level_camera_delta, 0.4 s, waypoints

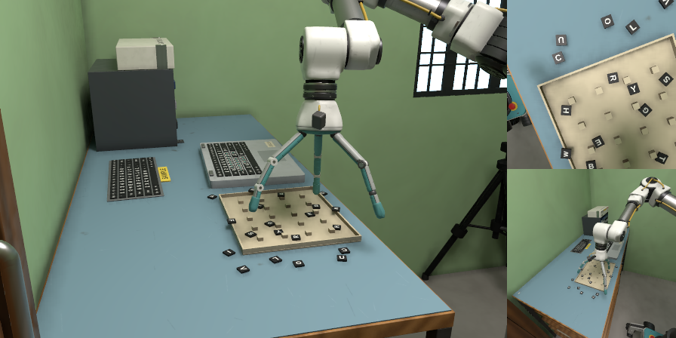R 113 367 827, -2 98 -19, -79 10 60, 175, tips 0 -124 183, 107 62 182, -107 62 182. Base. Camera 415, 0 33 95, 100 0 0

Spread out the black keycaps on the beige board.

R478492561501537500500t500500500i500500500m500500500 B500500500
